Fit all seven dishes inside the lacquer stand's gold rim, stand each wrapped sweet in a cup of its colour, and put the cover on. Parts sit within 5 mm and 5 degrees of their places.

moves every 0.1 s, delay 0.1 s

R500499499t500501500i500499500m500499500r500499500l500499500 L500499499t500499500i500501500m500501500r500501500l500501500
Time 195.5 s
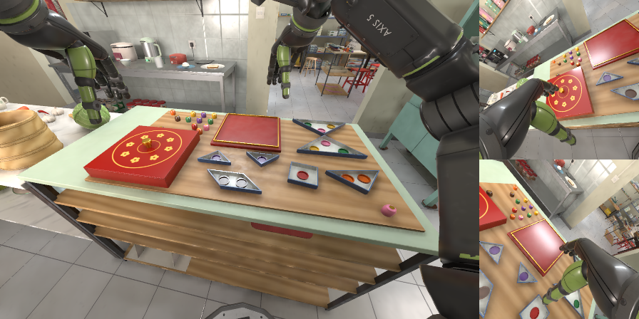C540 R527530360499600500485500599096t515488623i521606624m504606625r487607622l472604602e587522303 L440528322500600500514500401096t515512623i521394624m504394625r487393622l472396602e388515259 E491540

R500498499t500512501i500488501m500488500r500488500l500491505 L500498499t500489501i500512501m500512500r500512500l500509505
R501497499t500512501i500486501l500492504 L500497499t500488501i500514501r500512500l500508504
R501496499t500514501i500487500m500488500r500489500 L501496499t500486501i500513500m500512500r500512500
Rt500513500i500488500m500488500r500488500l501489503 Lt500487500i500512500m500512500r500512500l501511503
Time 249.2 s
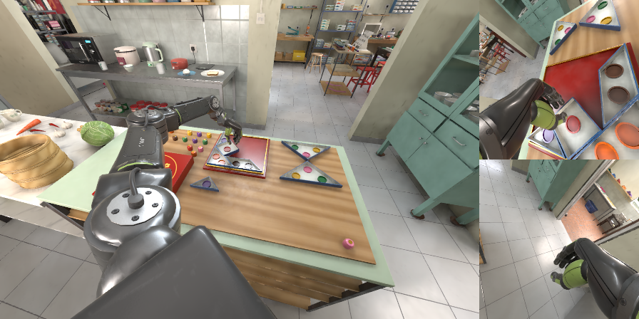C543 R625592186500600500589500545015t515532625i521562625m504562625r488562622l473564609e563556111 L494621406494600496406493467015t515468624i521438626m504438625r487438621l472435609e431557339 E549543

L486499449500498498500
L486499448500498498500
L486499448500499498500
L487499449500499498500
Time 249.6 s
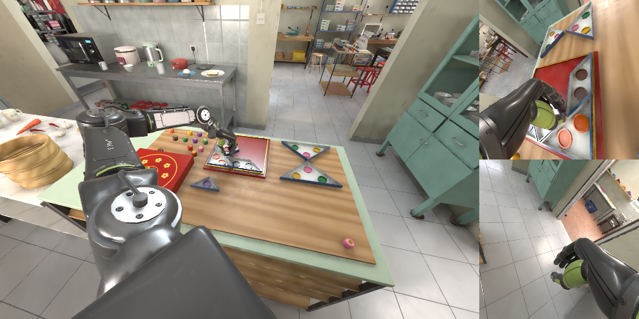C543 R625592186500600500589500545015t515532625i521562625m504562625r488562622l473564609e563556111 L487621385496600498407496464015t515468624i521438626m504438625r487438621l472435609e414550326 E549543

L487500450501499498500e472486468
L486500450501499498500e474487466
L487499452500499498500e478486467
L488499456500499499500e483485470
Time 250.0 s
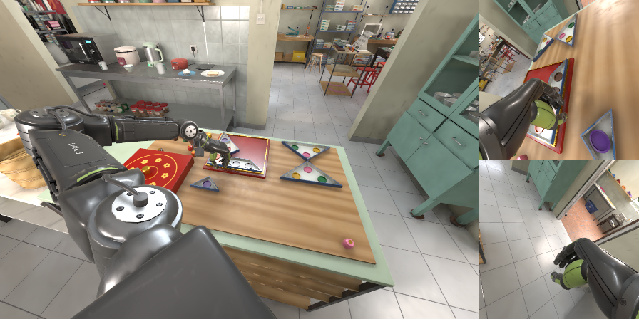C543 R625593186500600501589500545015t515532625i521562625m504562625r488562622l473564609e563556111 L481621364499600500407499462015t515468624i521438626m504438625r487438621l472435609e402544312 E549543

L491502466e488489477
L495504479
L498505491499500500500
L500503498
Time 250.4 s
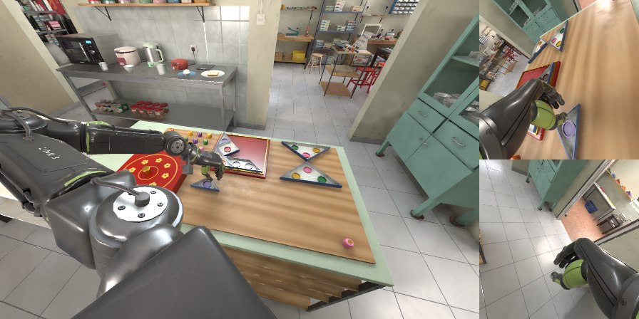C543 R625593186500600501589500545015t515532625i521562625m504562625r488562622l473564609e563556111 L477622351500600501408500461015t515468624i521438626m504438625r487438621l472435609e399540306 E549543

hold
hold
hold
hold
L501500501
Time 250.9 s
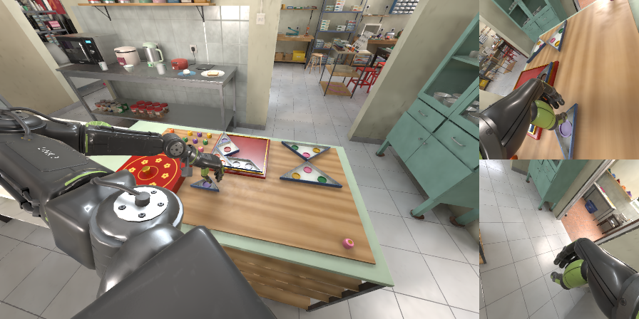C543 R625593186500600501589500545015t515532625i521562625m504562625r488562622l473564609e563556111 L477623351500600500408500461015t515468624i521438626m504438625r487438621l472435609e399540306 E549543

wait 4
L502500501
hold
hold
hold
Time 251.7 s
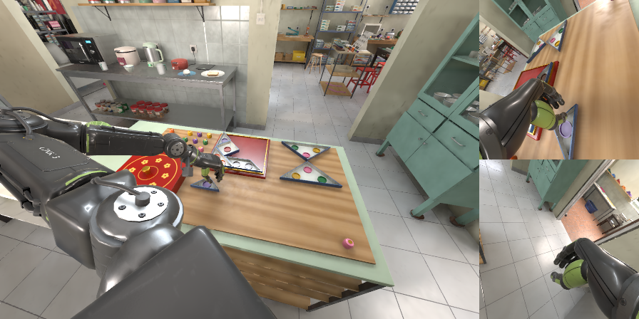C543 R625593186500600501589500545015t515532625i521562625m504562625r488562622l473564609e563556111 L477623351500600500408500461015t515468624i521438626m504438625r487438621l472435609e399540306 E549543

L499504502
L498510503
L498514503499499500500
L500516502t500495500i500506500m500505500r500504500l500506500
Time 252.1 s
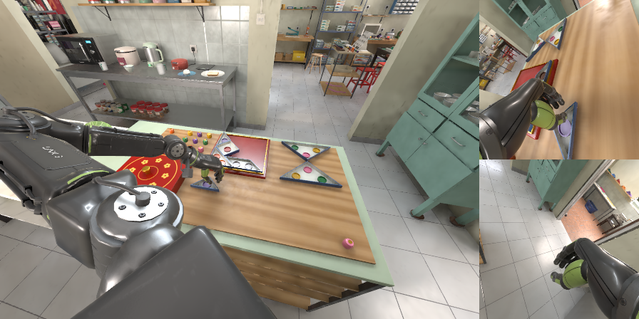C543 R625593186500600501589500545015t515532625i521562625m504562625r488562622l473564609e563556111 L477627352500600499408500461015t515468624i521438626m504438625r487438621l472435609e400541308 E549543

L501514501500500500500
L500511500t500495500i500507500m500505500r500504500l500506500
L501506500t500495500i500502499m500505500r500505500l500506500
Lt500495500m500505500l500506500
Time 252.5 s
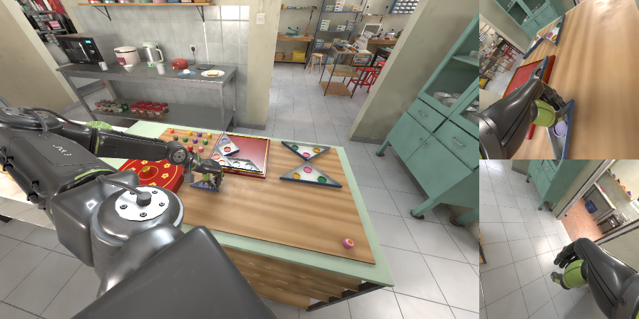C543 R625593186500600501589500545015t515532625i521562625m504562625r488562622l473564609e563556111 L477632352500600499408500461003t515463625i521445626m504445625r487443621l472443610e401542310 E549543

Lt500498500i500501500m500503500r500506500l501505500
Lt501489495i499509497m501502498r500506500l501504500
Lt503477489i499516494m501505496
Lt504469483i498520491m501507495
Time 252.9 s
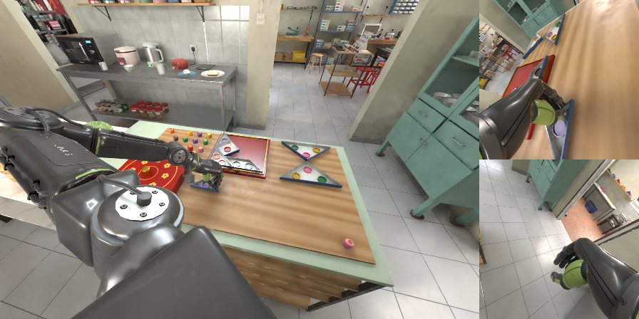C543 R625593186500600501589500545015t515532625i521562625m504562625r488562622l473564609e563556111 L477632352500600499408500461000t515460624i522446625m504447624r487450622l473449610e401542310 E549543

L501498501t504470484r501505498
L501490502t503471485r502506497
L504481504
L512471512500501500500
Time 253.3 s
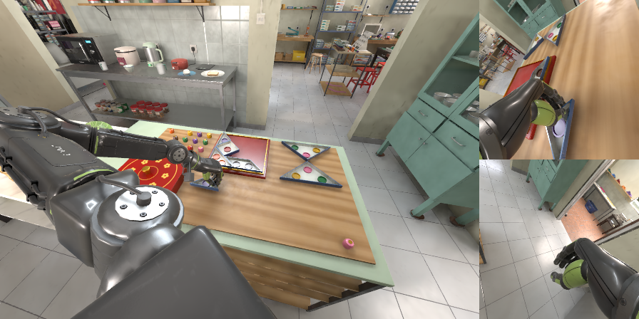C543 R625593186500600501589500545015t515532625i521562625m504562625r488562622l473564609e563556111 L477628352500600499408500461000t516459623i523446626m505448624r488450622l473449610e401541309 E549543

L521466523500502499500
L530473534501502499500
L536485541501502499500
L539494543501503499500
